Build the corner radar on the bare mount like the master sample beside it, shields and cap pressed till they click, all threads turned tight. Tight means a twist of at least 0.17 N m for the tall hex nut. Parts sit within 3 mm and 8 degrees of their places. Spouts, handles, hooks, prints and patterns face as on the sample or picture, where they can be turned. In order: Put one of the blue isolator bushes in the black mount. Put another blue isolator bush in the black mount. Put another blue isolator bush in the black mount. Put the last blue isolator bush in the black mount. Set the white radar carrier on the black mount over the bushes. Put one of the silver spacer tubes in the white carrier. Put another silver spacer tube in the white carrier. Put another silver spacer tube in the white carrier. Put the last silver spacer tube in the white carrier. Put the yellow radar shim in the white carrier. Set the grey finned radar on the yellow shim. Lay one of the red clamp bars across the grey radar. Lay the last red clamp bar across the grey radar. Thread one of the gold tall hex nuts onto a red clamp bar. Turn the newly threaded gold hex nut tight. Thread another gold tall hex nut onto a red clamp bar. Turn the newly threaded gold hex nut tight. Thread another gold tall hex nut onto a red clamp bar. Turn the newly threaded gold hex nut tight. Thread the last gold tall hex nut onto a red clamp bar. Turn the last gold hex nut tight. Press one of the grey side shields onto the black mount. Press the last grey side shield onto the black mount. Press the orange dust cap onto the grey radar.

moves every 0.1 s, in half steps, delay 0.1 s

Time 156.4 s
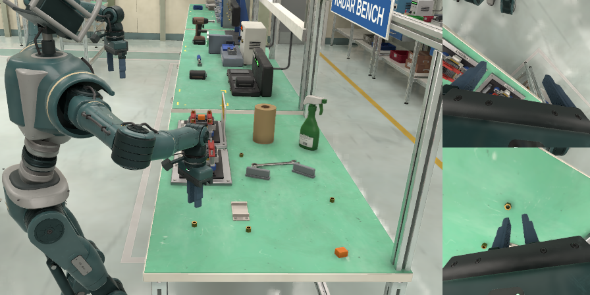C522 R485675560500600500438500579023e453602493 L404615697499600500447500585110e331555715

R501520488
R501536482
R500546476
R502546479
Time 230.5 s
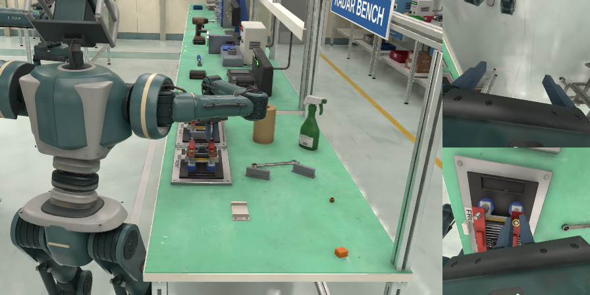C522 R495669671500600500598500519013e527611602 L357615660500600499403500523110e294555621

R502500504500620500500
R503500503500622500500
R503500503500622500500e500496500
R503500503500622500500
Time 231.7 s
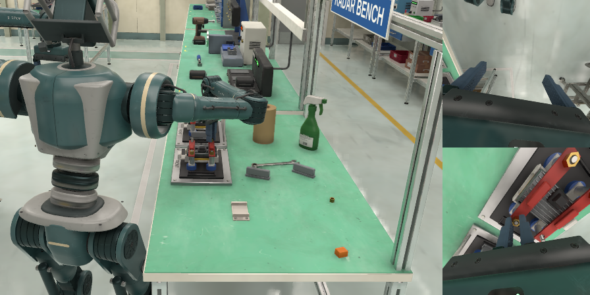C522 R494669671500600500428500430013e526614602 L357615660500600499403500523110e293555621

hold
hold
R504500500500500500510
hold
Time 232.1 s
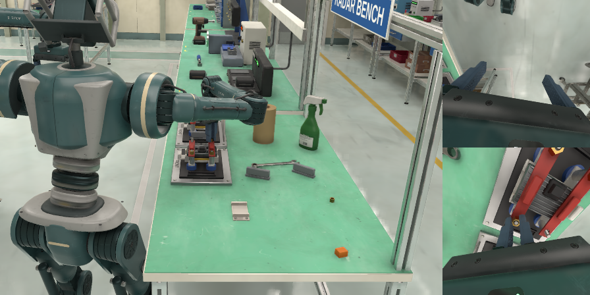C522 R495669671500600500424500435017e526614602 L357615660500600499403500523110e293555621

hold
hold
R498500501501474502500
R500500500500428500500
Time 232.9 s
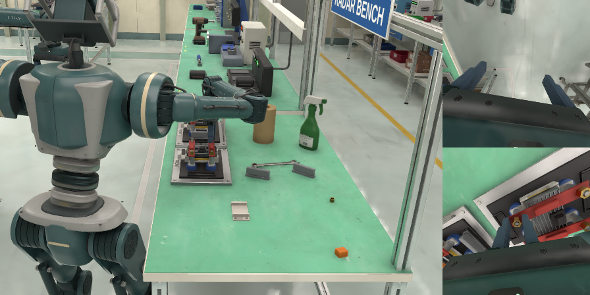C522 R495669671499600500503500400023e527612602 L357615660500600499403500523110e293555621

R501500502500382500500
R498500501500380500500
R498500501500378500500
R500500500500380500500
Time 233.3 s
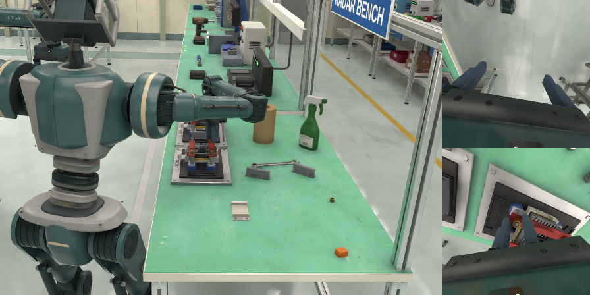C522 R495669672500600500578500438023e526612602 L357615660500600499403500523110e293555621

R500500500500380500500e502490499
R499500498500380500500
R497500499500382500500
R500500500501382502500
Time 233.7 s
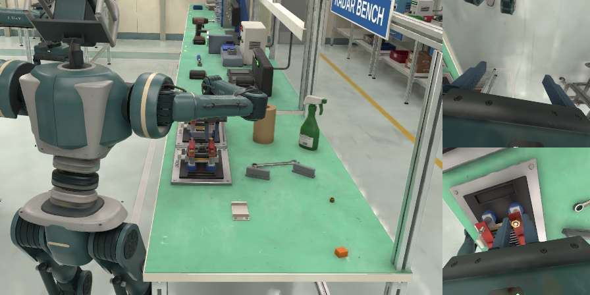C522 R495669671500600500598500520023e527610603 L357615660500600499403500523110e293555621

R500500500501380502500
R500500500500382500500
R499500498500382500500
R500500500500380500500
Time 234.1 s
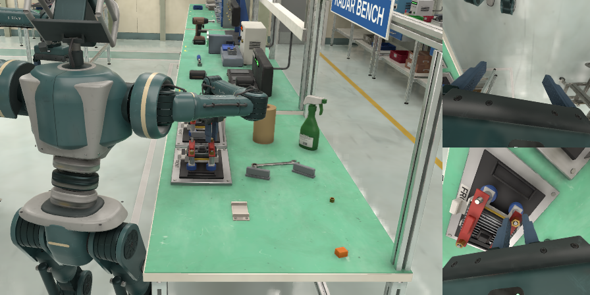C522 R495669671499600500548501588023e527610602 L357615660500600499403500523110e294555621

R500500500500380500500e503490497
R500500500500380500500
R500500500500380500500
R499500498500382500500
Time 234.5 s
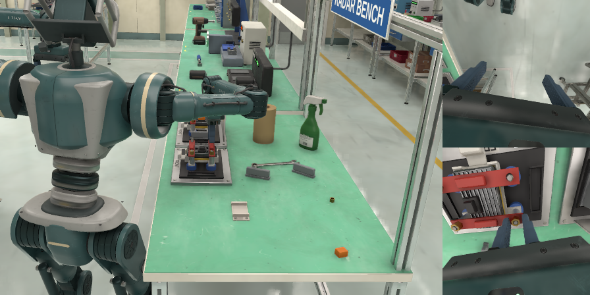C522 R495669671500600500464500593023e527609603 L357615660500600499403500523110e294555621

R499500498500380500500
R502500499500380500500
R502500499500406500500
R500500500500454500500
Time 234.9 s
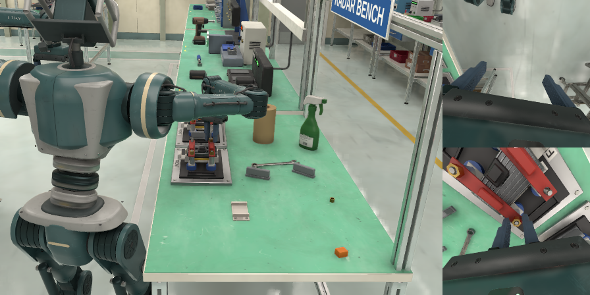C522 R495669671500600500408500538023e527609602 L357615660500600499403500523110e294555621

R500500500500486500500
hold
hold
R500500500500502500477
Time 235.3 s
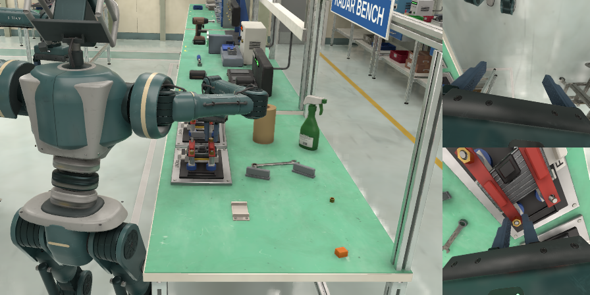C522 R495669671500600500405500532023e527609602 L357615660500600499403500523110e294555621

hold
hold
R502500499500500500500
hold
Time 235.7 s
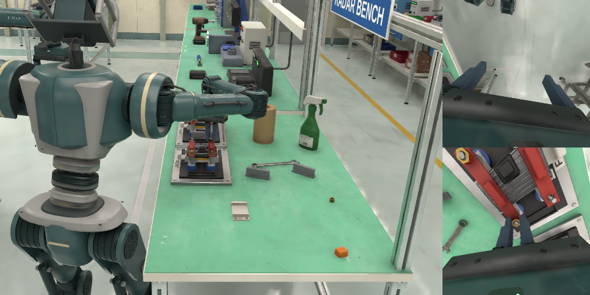C522 R495669671500600500405500533013e527609602 L357615660500600499403500523110e293555621

hold
R502500499500526500500
R500500500500572500500
R500500500500606500500e499496503
R500500500500618500500
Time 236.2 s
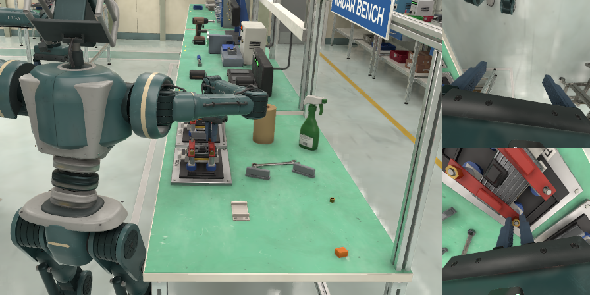C522 R495669671500600500429500570013e527609602 L357615660500600499403500523110e294555621

R500500500500620500500
R500500500500620500500
R501500502500618500500
R501500502500620500500
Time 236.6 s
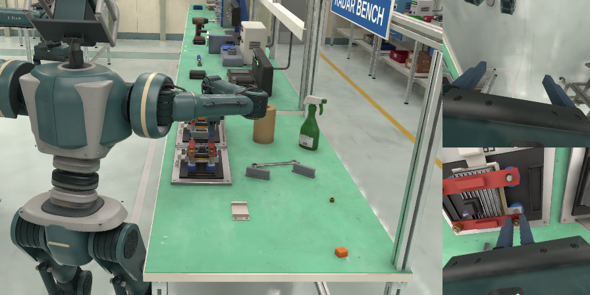C522 R495669671500600500508500600013e527609602 L357615660500600499403500523110e294555621

R501500502500618500500
R501500502500618500500e500498500
R501500502500618500500
R501500502500620500500
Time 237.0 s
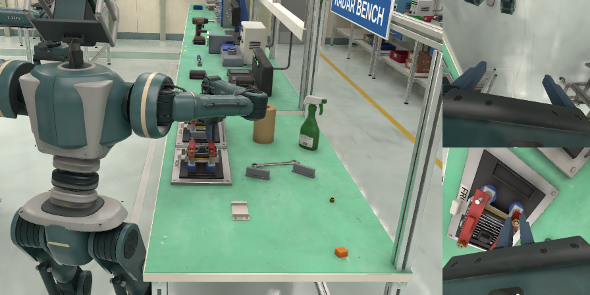C522 R495669671500600500581500558013e527610602 L357615660500600499403500523110e293555621

R502500504500620500500
R502500504500618500500
R502500504500620500500
R503500503500620500500
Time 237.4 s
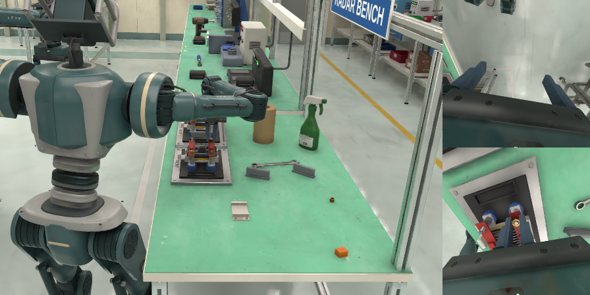C522 R494669671500600500597500476013e527611602 L357615660500600499403500523110e293555621

R503500503500620500500e500500500
R503500503500620500500
R503500503500622500500
R503500503500622500500
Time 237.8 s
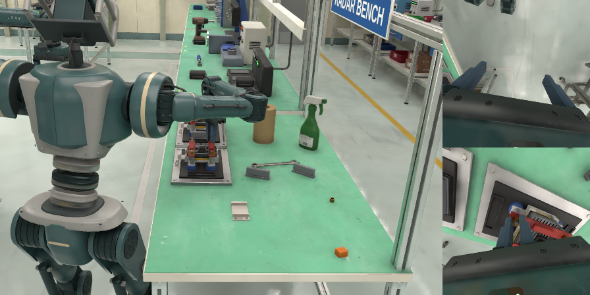C522 R494669671500600500543500410013e527612602 L357615660500600499403500523110e293555621

R503500503500620500500
R503500503500620500500
R504500500500618500500e502496499
R504500500500620500500
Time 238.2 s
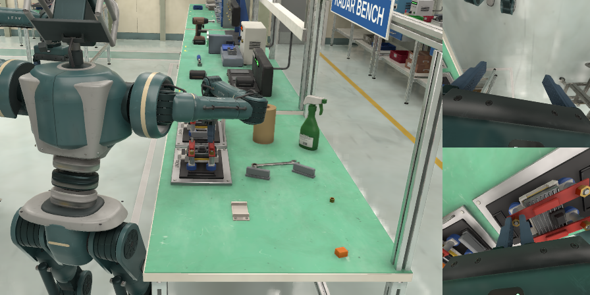C522 R494669671500600500459500409013e526613602 L357615660500600499403500523110e293555621

R504500500500594500500
R504500500500546500500
hold
R503500501500502500500
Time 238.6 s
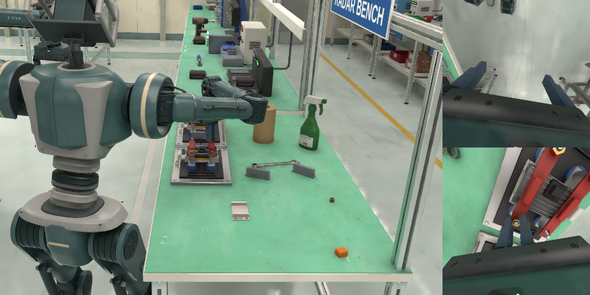C522 R494669671500600500425500434013e526613602 L357615660500600499403500523110e294555621

hold
hold
R504500500500498500510
hold
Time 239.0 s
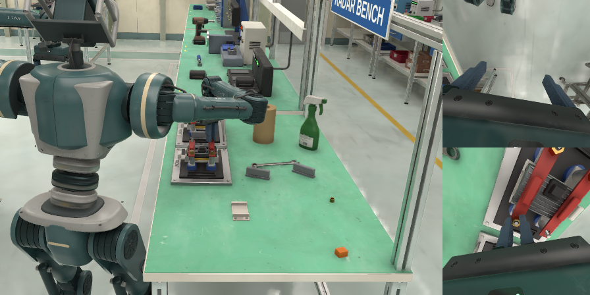C522 R494669671500600500425500434013e526613602 L357615660500600499403500523110e294555621

hold
hold
R498500501500476500500
R498500501500430500500
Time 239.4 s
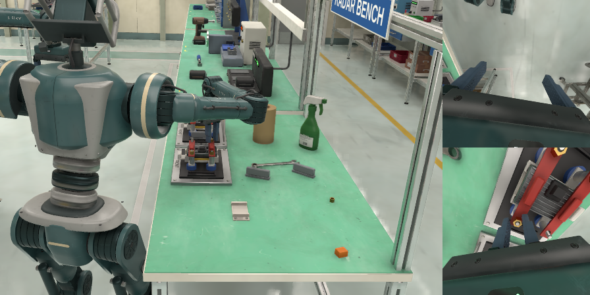C522 R495669671500600500429500430023e527613602 L357615660500600499403500523110e294555621

R500500500500398500500
R500500500500388500500
R500500500500386500500
R499500503500384500500
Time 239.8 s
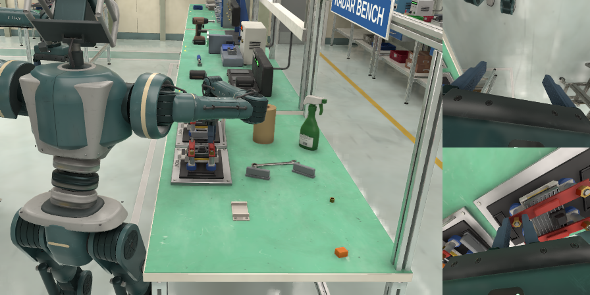C522 R495669671500600500499500400023e527612602 L357615660500600499403500523110e294555621

R501500502500384500500
R500500500500386500500
R500500500500386500500e502490499
R498500501500386500500
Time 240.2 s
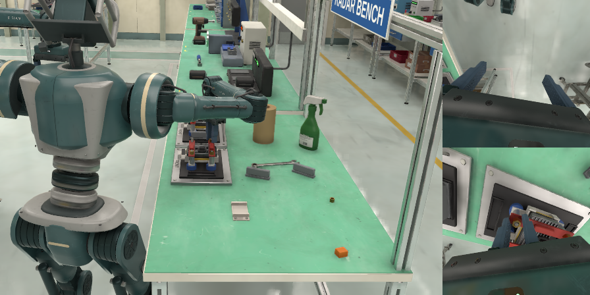C522 R495669672500600500574500433023e527611602 L357615660500600499403500523110e294555621

R498500501500386500500
R497500499500386500500
R500500500501384502500
R500500500501384502500
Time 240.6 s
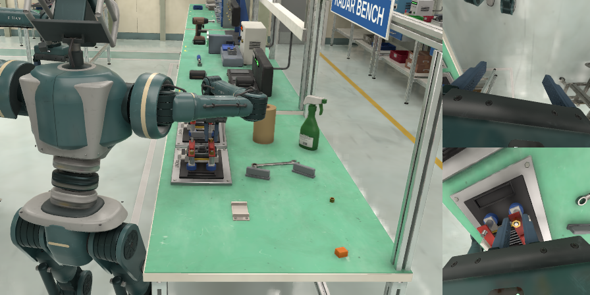C522 R495669672500600500600501509023e527611603 L357615660500600499403500523110e294555621

R500500500500384500500
R499500498500386500500
R499500498500386500500e502488499
R500500500500386500500
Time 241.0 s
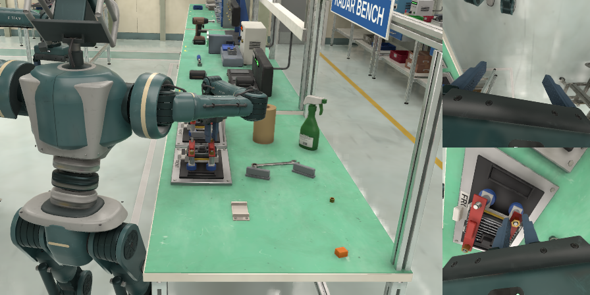C522 R495669671499600500559501581023e527610602 L357615660500600499403500523110e294555621

R500500500502386499500
R499502498500386500500
R499500498500412500500
R500500500500454500500
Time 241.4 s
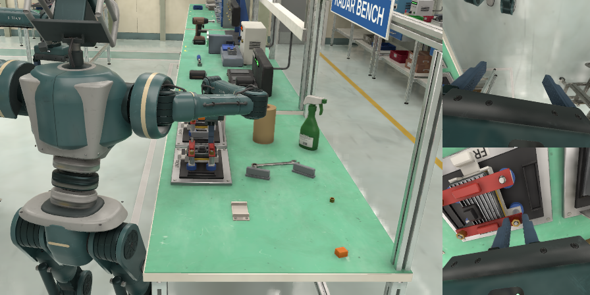C522 R494669671500600500486500599023e527609602 L357615660500600499403500523110e294555621

hold
hold
hold
R500500500500502500477
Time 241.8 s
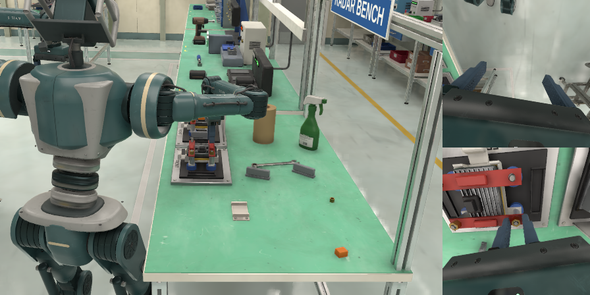C522 R495669671500600500480500598023e527609602 L357615660500600499403500523110e294555621

hold
hold
hold
R501500502500524500500
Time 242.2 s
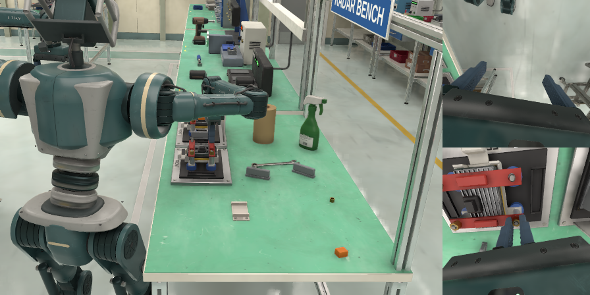C522 R495669671500600500481500598013e527609602 L357615660500600499403500523110e294555621

R501500502500568500500
R501500502500600500500
R501500502500610500500
R501500502500612500500
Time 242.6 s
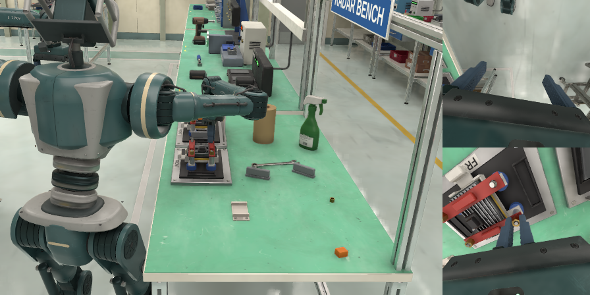C522 R495669671500600500542500591013e527610602 L357615660500600499403500523110e293555621

R501500502500612500500
R502500504500612500500e499496503
R502500504500612500500
R502500504500612500500
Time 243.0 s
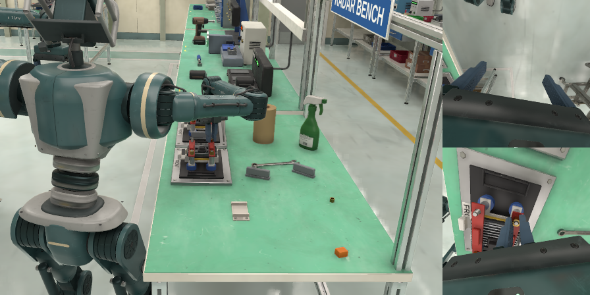C522 R495669671500600500595500532013e527610602 L357615660500600499403500523110e294555621

R502500504500612500500
R502500504500612500500
R503500503500612500500
R503500503500614500500
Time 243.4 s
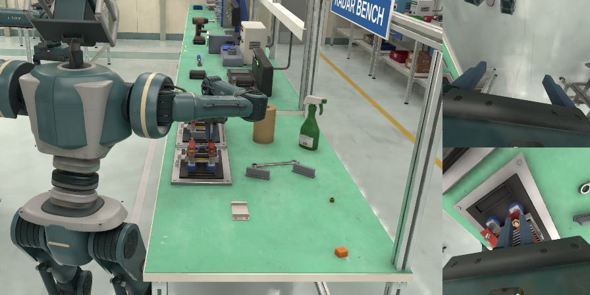C522 R494670671500600500588500453013e527611602 L357615660500600499403500523110e293555621

R503500503500612500500
R503500503500614500500
R503500503500612500500e500498500
R503500503500612500500
